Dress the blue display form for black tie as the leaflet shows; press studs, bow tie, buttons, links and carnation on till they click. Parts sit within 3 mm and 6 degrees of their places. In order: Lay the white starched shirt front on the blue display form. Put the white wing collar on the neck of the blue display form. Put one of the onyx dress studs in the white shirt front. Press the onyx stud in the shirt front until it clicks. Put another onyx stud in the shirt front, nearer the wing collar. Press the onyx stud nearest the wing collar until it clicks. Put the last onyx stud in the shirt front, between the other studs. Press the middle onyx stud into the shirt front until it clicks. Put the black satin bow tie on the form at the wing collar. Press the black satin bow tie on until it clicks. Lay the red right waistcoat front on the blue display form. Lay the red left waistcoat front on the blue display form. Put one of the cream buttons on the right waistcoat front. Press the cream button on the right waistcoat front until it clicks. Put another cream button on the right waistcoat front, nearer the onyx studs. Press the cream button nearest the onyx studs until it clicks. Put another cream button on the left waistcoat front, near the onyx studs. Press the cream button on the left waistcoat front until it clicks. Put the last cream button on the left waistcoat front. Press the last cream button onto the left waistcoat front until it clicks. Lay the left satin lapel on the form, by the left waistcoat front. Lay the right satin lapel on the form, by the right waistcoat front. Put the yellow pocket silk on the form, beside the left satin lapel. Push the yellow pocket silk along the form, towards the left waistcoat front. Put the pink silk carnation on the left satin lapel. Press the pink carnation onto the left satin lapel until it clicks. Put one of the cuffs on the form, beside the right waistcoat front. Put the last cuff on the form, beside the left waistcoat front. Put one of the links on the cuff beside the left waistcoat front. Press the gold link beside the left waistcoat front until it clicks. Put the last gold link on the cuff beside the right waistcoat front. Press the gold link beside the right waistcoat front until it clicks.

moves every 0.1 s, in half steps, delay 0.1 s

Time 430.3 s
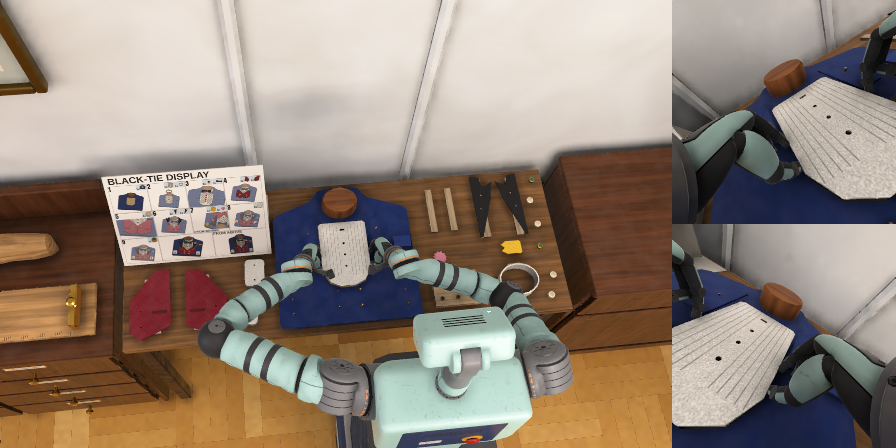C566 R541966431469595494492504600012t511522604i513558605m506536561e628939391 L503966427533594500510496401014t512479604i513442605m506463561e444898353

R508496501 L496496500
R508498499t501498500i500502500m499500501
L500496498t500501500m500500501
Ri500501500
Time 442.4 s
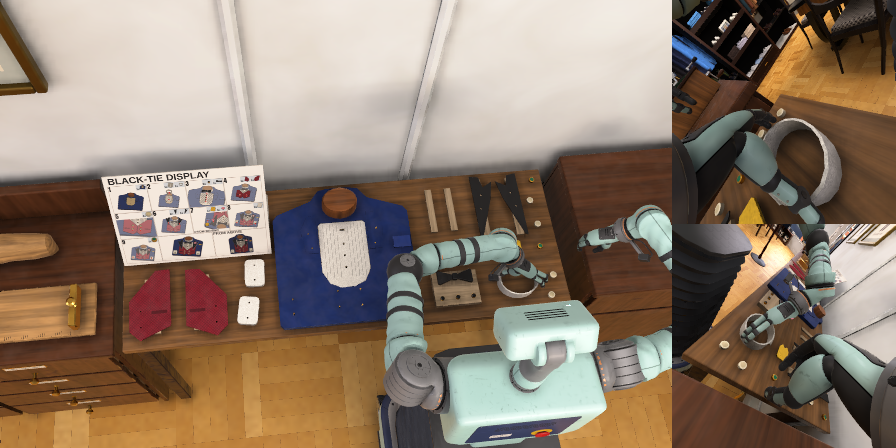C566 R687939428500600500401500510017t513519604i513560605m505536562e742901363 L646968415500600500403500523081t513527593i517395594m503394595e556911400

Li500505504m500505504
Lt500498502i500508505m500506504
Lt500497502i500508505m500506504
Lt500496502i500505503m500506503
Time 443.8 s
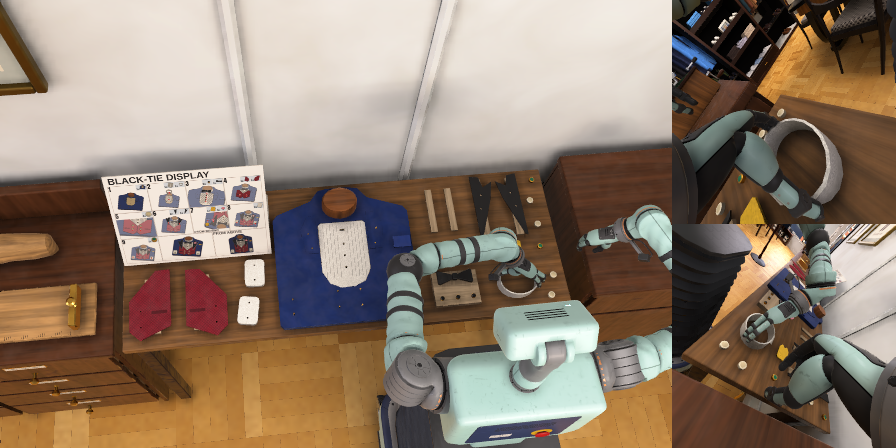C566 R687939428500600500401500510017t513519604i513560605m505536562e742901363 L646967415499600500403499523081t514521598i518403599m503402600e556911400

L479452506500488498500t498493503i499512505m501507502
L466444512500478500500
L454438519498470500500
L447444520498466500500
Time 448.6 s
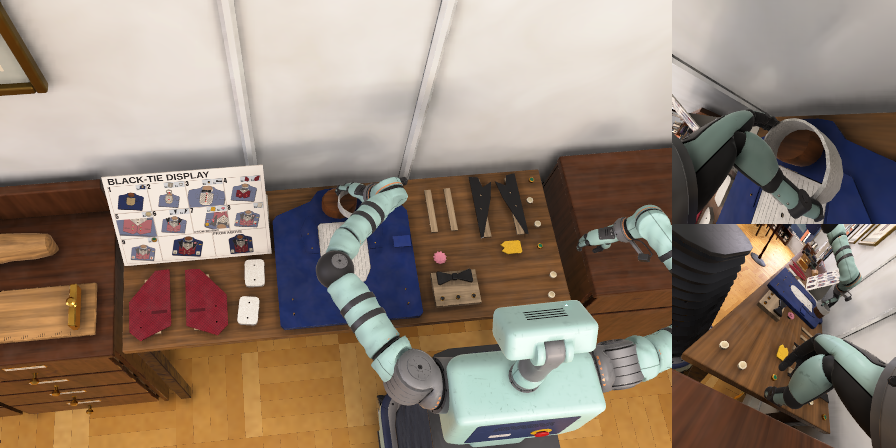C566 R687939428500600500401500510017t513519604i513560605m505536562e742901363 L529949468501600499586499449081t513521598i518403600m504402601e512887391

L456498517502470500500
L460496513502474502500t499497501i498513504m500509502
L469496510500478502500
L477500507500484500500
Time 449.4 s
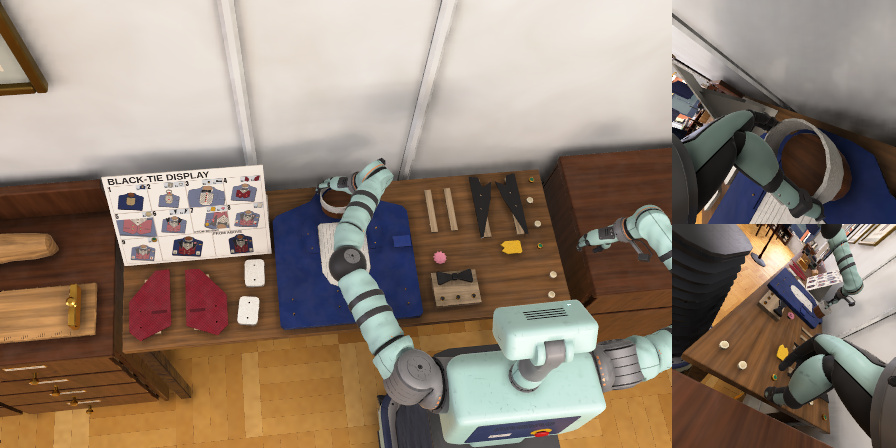C566 R687939428500600500401500510017t513519604i513560605m505536562e742901363 L517951473501600500597499475081t514521598i517403600m503402601e519891396

hold
Lt497496501
hold
hold
L498502496500504500500
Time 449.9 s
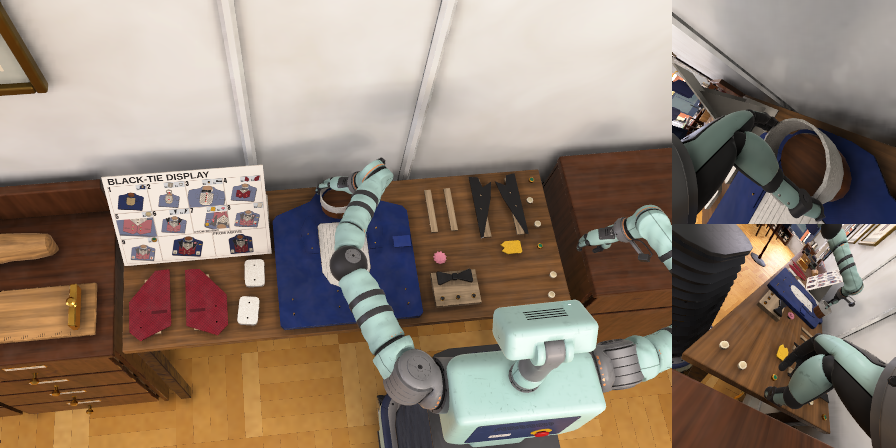C566 R687939428500600500401500510017t513519604i513560605m505536562e742901363 L517951473501600500597499476081t514521598i517403600m503402601e520891396

L500508496498506500500t497496501i500513505m502509502
L500512496
L498516498500502500500
L498520498
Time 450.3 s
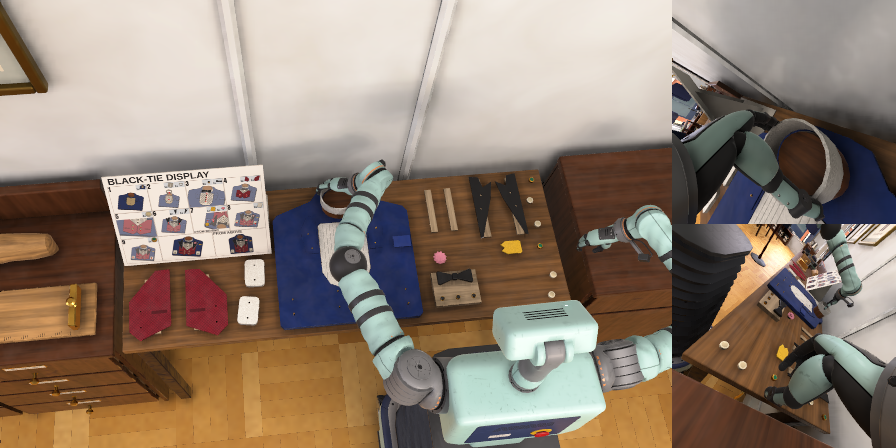C566 R687939428500600500401500510017t513519604i513560605m505536562e742901363 L517952473501600499596499473081t514520598i518403600m504402601e520892396

L498520496
L498520496
L498520498
L500516498
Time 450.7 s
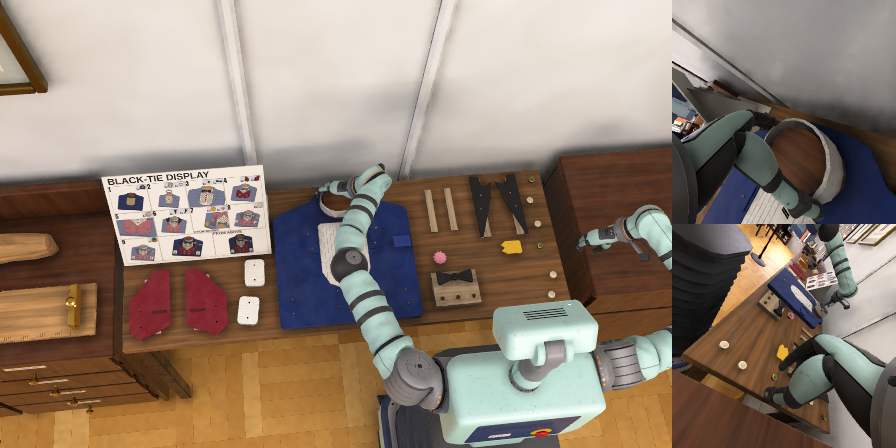C566 R687939428500600500401500510017t513519604i513560605m505536562e742901363 L517957473501600499596499473081t514520598i518403600m504402601e521895396

L498512496
L498510496
L500506498
L500502498
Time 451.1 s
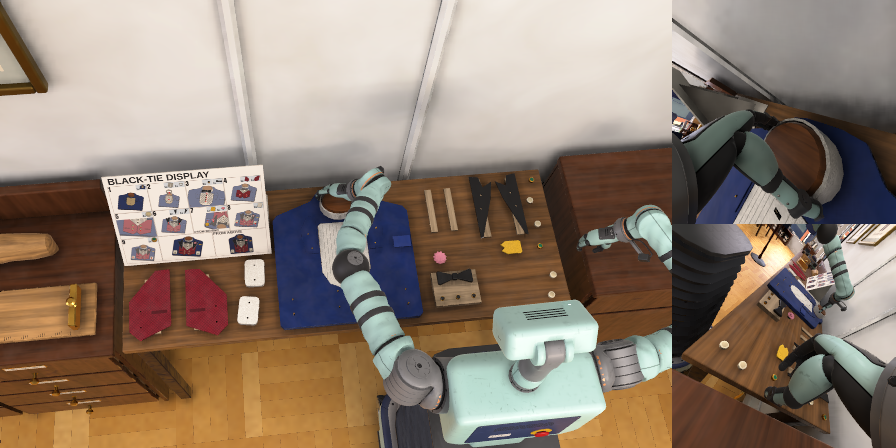C566 R687939428500600500401500510017t513519604i513560605m505536562e742901363 L517962473501600499596499473081t514520598i518403600m504402601e522897396

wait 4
Lt498498501i499507503m500504501
Lt500499500i500500501m500500501
Lt499501499i500499499m500499499
Lt499502499i500500499m500499499
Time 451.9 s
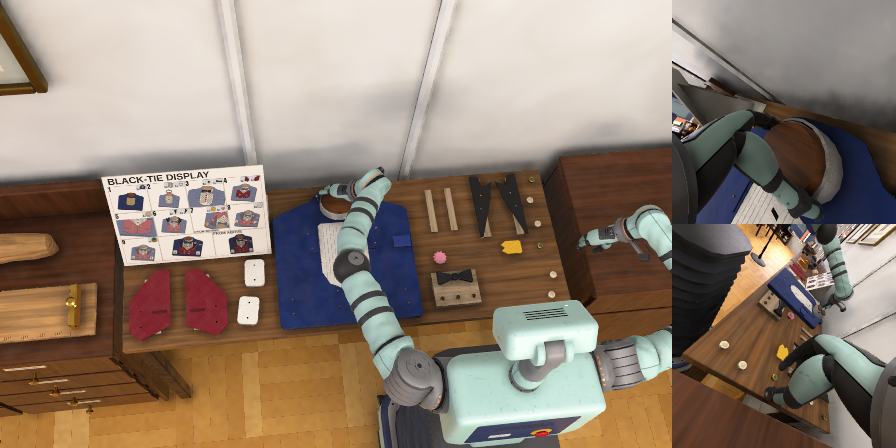C566 R687939428500600500401500510017t513519604i513560605m505536562e742901363 L517962473500600499596499473081t513520598i519401599m504401601e522897396

Lt500503498i500499498m500499498
L498498496t500503498i500496497m500498498
Lt499506495i500492493m500494495
Lt500505496i499491491
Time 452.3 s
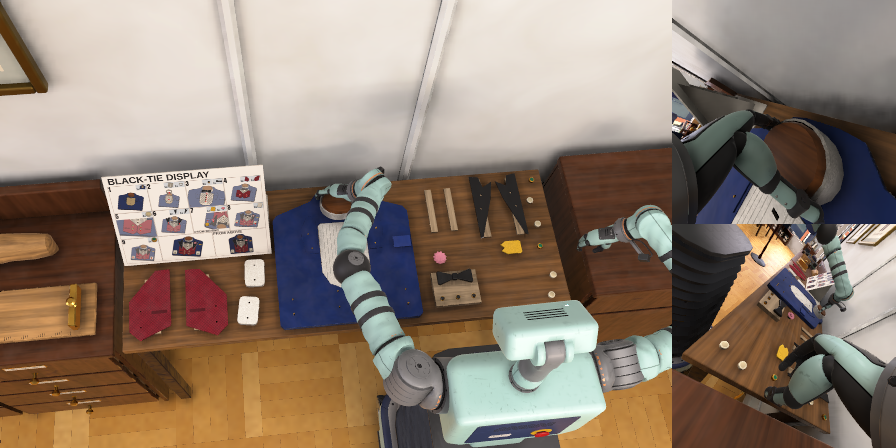C566 R687939428500600500401500510017t513519604i513560605m505536562e742901363 L517962473500600499596499473081t513523596i519399599m504400599e522897396

Lt500502498i499492491
Li500497496
Li500502501
Lm499500500
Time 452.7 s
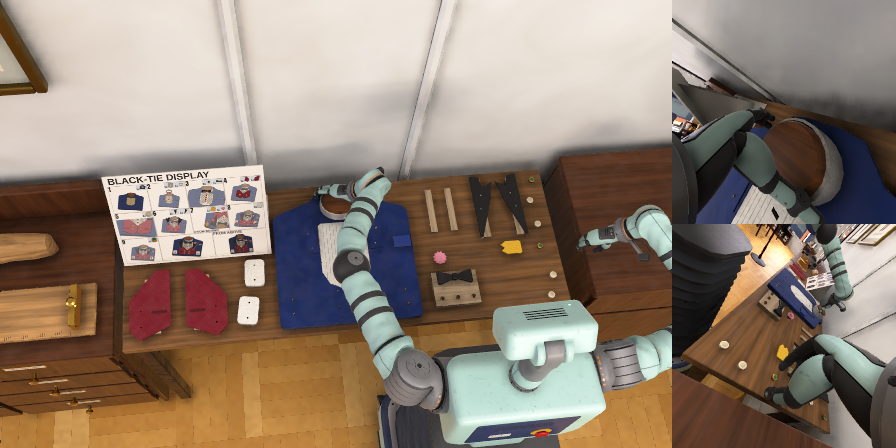C566 R687939428500600500401500510017t513519604i513560605m505536562e742901363 L517962473500600499596499473081t513528592i518392591m504394595e522897396

L498488498
L500474496
L505462491500504500500e488472497
L512454483500510500500
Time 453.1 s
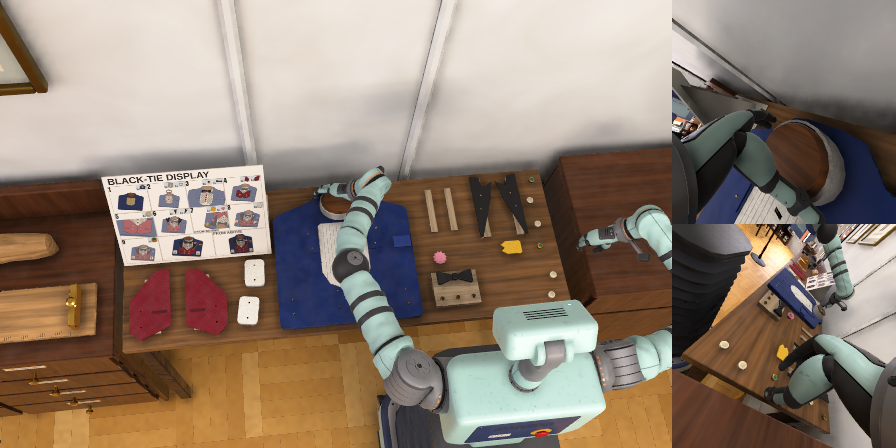C566 R687939428500600500401500510017t513519604i513560605m505536562e742901363 L517960473501600499596499472081t513527593i518394593m503394595e521896396

L521462476500516500500
L524482471500520500500
L523496473500520498500
L519504478500516498500
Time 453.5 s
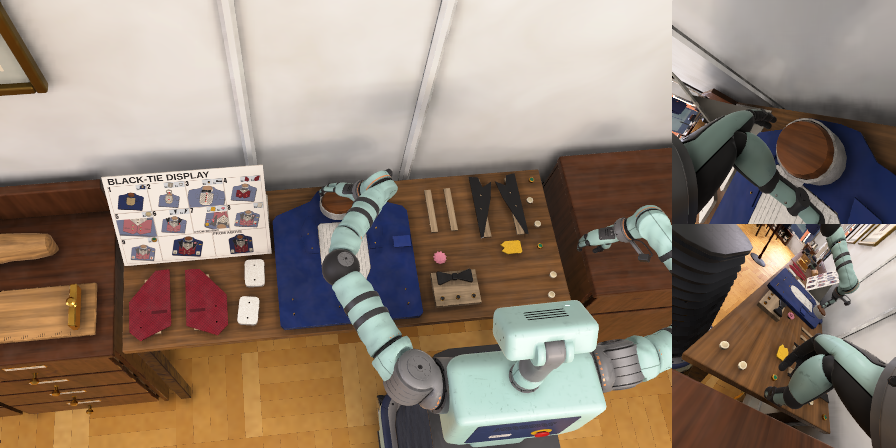C566 R687939428500600500401500510017t513519604i513560605m505536562e742901363 L521953469500600499593500464081t513527593i518394593m503394595e514889393

L512504485498510500500
hold
hold
hold
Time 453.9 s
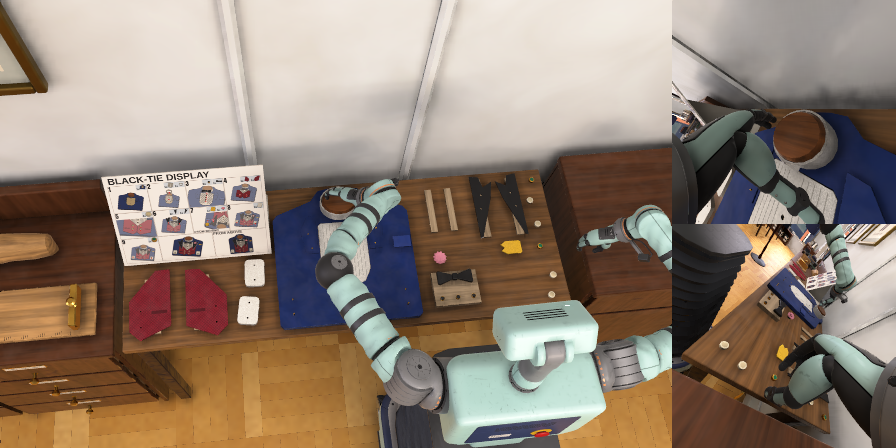C566 R687939428500600500401500510017t513519604i513560605m505536562e742901363 L524954466500600499589500454081t513527593i518394593m503394595e511889391

Lt500499501i500501501m500501500
Lt500496504i498505504m500513503
Lt502492507i497510508m500548498
Lt501487508i496514508m501561481
Lt501487507i497513507m502552469
hold
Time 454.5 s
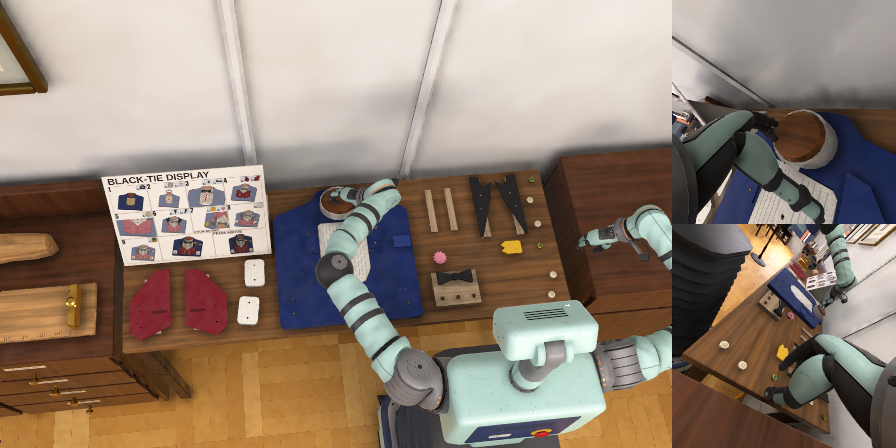C566 R687939428500600500401500510017t513519604i513560605m505536562e742901363 L524954466500600499589499454081t514520599i515403600m503436594e511889391

Lm501509485
Lt498498501m500502494
Lm500502495
L505496493500504500500t499494501i500505501m500501496
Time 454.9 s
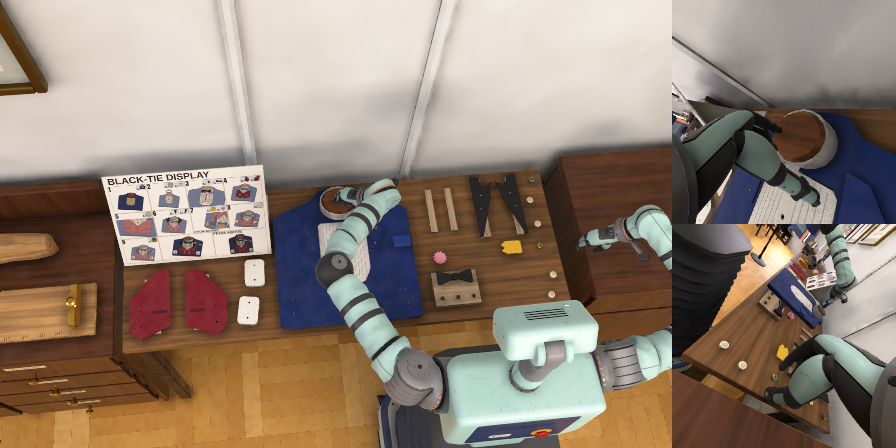C566 R687939428500600500401500510017t513519604i513560605m505536562e742901363 L524954466500600499589499454062t514511603i513411604m505462566e511889391

L516496482500512500500t500491500i500510499
L526494469502522500500t500488496i499511496
L535492460500530498500t500490494i499512489
L541492456500534498500i500511488
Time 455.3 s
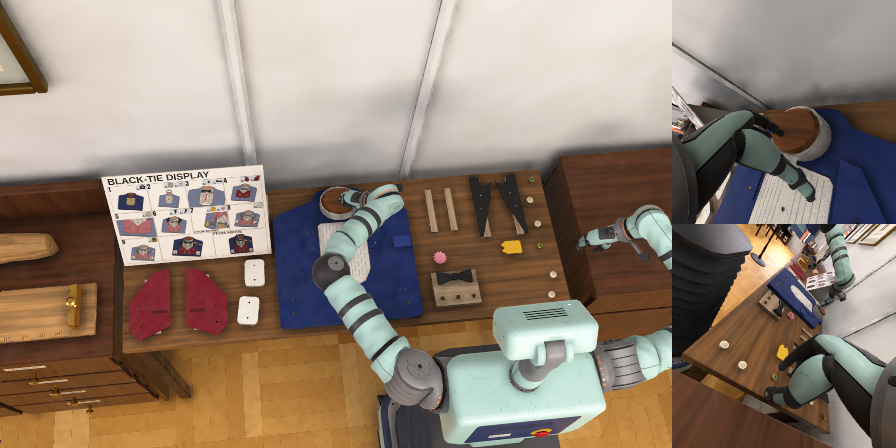C566 R687939428500600500401500510017t513519604i513560605m505536562e742901363 L528954462500600499584500446049t512504603i513421604m505463562e508888389

L544494455500534500500t501498493i501510491
L546496453500536500500i501510496
L546496453498536500500i501509499
L546498455498536498500t498502488i500505500
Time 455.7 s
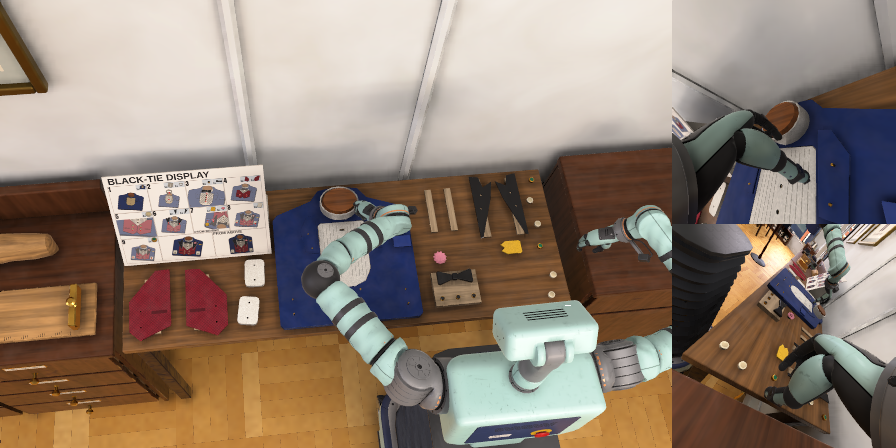C566 R687939428500600500401500510017t513519604i513560605m505536562e742901363 L536953454499600500570500428030t514490607i513433592m505463562e503886384

L544498455500536498500t500494492i501505500
L544498453500536498500t501490495i501504500
L546496453498534500500t501490497i500504500
L546496453498534500500t500495499i500502500
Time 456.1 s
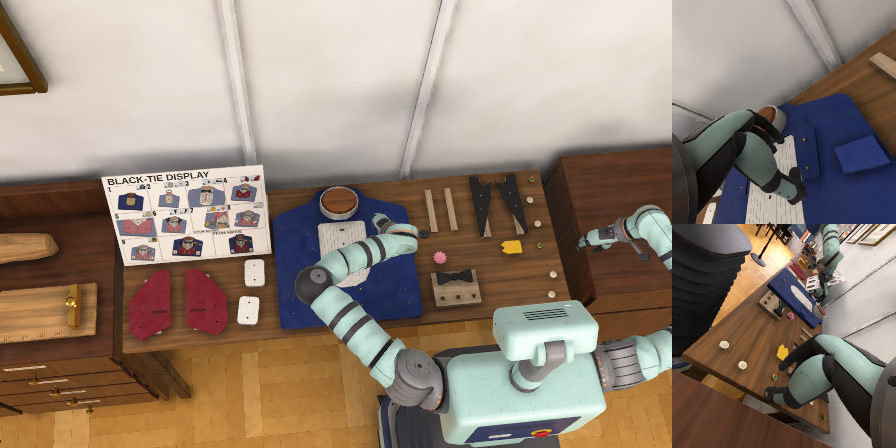C566 R687939428500600500401500510017t513519604i513560605m505536562e742901363 L548953443500600500544500410023t513488592i514442592m505463562e499886381

L544498455500536500500t500497499e493498493
L544498455500536498500t500498500e493498493
L546498453500536498500t501496500e496502496
L544498453500536500500t501496500
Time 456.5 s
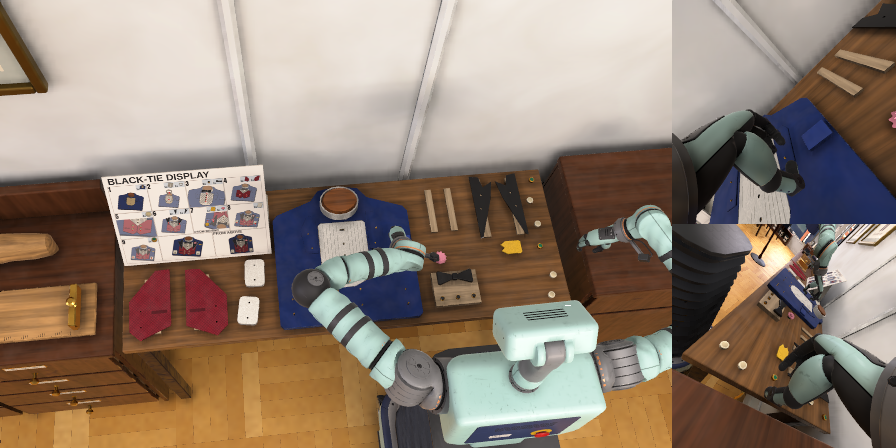C566 R687939428500600500401500510017t513519604i513560605m505536562e742901363 L557953434499600500522500402017t514482590i514443592m505463562e497886379

L544498453498536500500t500499499i500502499
L544498455498536498500t500499500i500501500
L546498455500536498500i500502499
L546498453500534500500t500496499i501504499m500500498
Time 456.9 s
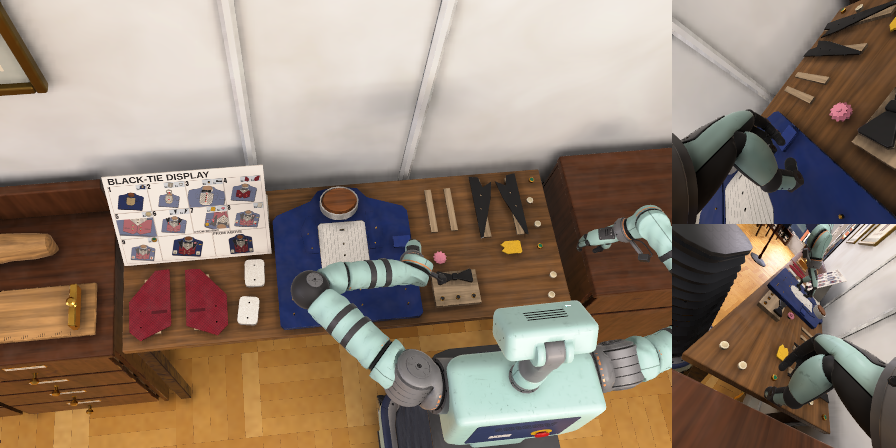C566 R687939428500600500401500510017t513519604i513560605m505536562e742901363 L568953423500600500491500400013t514479590i514444591m505463562e497887379

L544498453498534500500t500499500i500501500m501500500
L544498455498536498500i500498501m500500501
L544498455500536498500m500500501
L541498456500534500500
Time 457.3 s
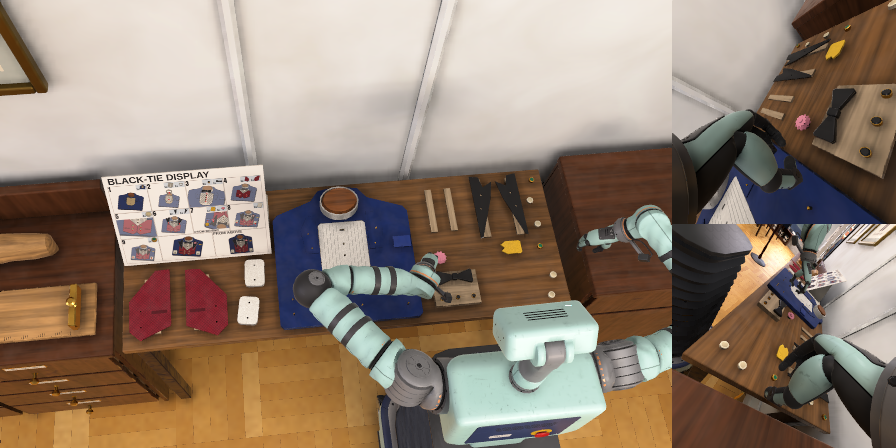C566 R687939428500600500401500510017t513519604i513560605m505536562e742901363 L578953414500600500465500406010t514477590i515446591m506463562e498889380

L539498460500530500500
L532498467500526498500
L523500473498522498500e511496509
L516510480498516500500e511504509
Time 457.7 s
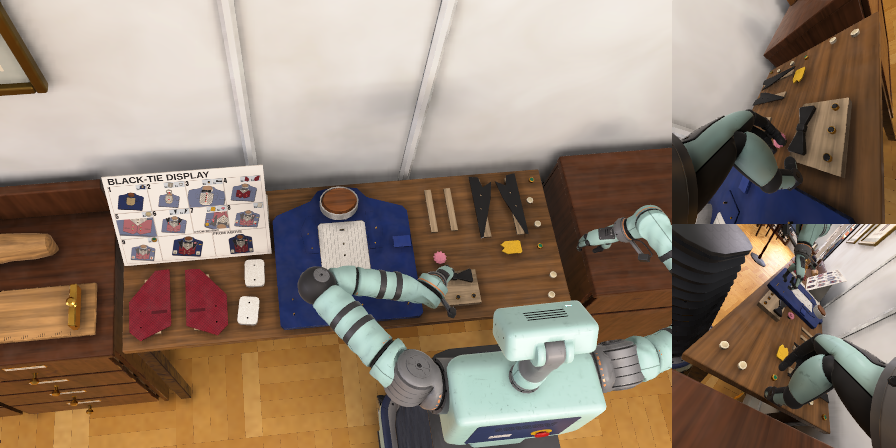C566 R687939428500600500401500510017t513519604i513560605m505536562e742901363 L587953405500600501444501417012t514478590i515444592m505463562e501891383

L512524485500510500500
L507534491
L503538494
L498536496
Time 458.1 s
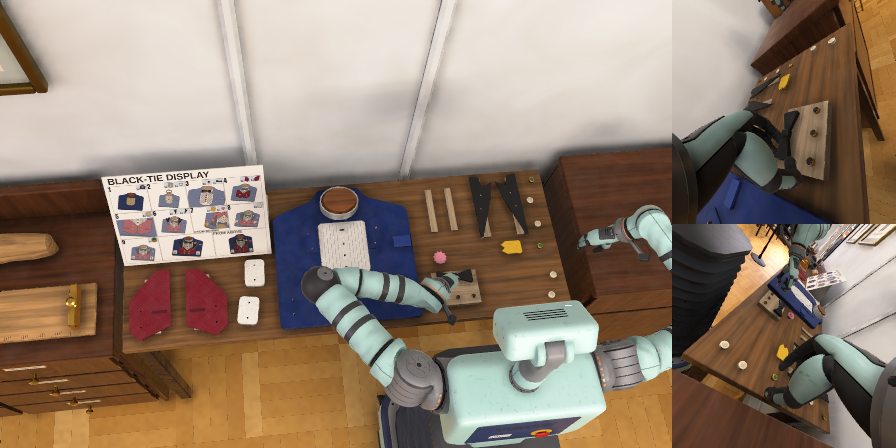C566 R687939428500600500401500510017t513519604i513560605m505536562e742901363 L590957402500600500437500422012t514478590i515443592m505463562e503895384

L498530498
L498518498
L498508498
hold
